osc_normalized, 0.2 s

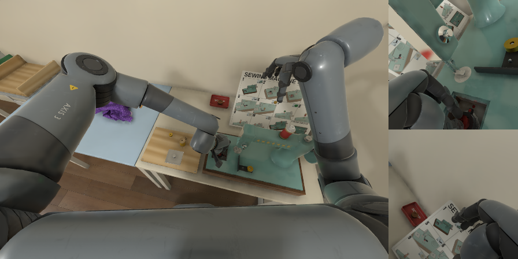R 506 -288 362, 3 -5 -100, 100 6 3, 96, tips 17 -13 122, 29 106 123, 6 107 125, -18 107 121. L 397 -131 66, -1 -1 -100, -60 80 0, 0, tips 17 -38 123, 24 -55 124, 6 -44 70, -13 -41 62. Base. Camera 120 -2 696, 54 -1 -84, -3 -100 0

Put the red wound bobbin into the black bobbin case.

[0.000, 0.000, 0.000, 0.000, 0.000, 0.000, -1.00, 0.000, 0.000, 0.000, 0.000, 0.000, 0.000, 0.000, 0.000, 0.000, 0.000, 0.000, 0.000, 0.000, 0.000, 0.000, 0.000, 0.000, 0.000, 0.90, 0.002, 0.016, -0.001, 0.006, -0.012, -0.001, 0.000, -0.003, 0.011, 0.001, 0.006, 0.021, 0.000, 0.000, 0.000]
